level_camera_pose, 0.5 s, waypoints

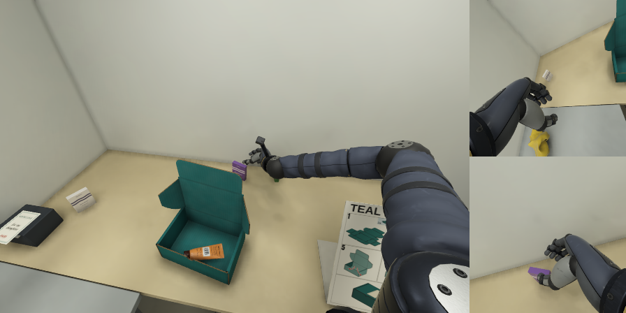R 60 522 657, -67 59 45, 56 0 83, 42, tips 15 18 124, 21 75 125, 4 76 125, -13 76 122, -27 78 109. L -446 350 153, -1 100 4, 28 4 -96, 31, tips 15 -24 125, 21 -70 125, 4 -70 125, -13 -71 121, -27 -73 109. Base. Head -28 38. Camera 661, 0 61 79, 100 0 0
R515630414433559545556500583042t500500500i500500500m500500500r500500500l500500500 L389587288499600504528504404031t500500500i500500500m500500500r500500500l500500500 B500500500 E500500

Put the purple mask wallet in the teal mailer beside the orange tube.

R511644417433559545556500583042t500501500r500499500 Lm500501500 E501500
